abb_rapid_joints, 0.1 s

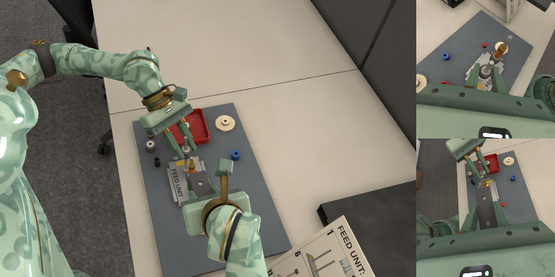R joints 77 50 -42 133 -119 89 -23, 473 -97 197, 23 67 -71, 95 -33 0, 35. L joints 81 44 -61 113 -109 74 -44, 529 58 116, 8 -71 -70, -99 -11 0, 26. Torso joints 151. Camera 264 -371 866, 35 46 -81, 82 -57 3
T_ROB_R: MoveAbsJ [76.6,50.0,-41.6,132.8,-118.7,89.2,-23.5], vmax, fine, tool0;
T_ROB_R: g_MoveTo 34.9;
T_ROB_L: MoveAbsJ [80.7,43.8,-61.3,112.9,-109.2,74.0,-44.2], vmax, fine, tool0;
T_ROB_L: g_MoveTo 26.3;
Set_torso [150.7];

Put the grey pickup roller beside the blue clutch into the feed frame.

T_ROB_R: g_MoveTo 0.0;
T_ROB_L: MoveAbsJ [76.5,43.7,-62.9,111.7,-111.1,70.2,-45.6], vmax, fine, tool0;
T_ROB_L: g_MoveTo 0.8;
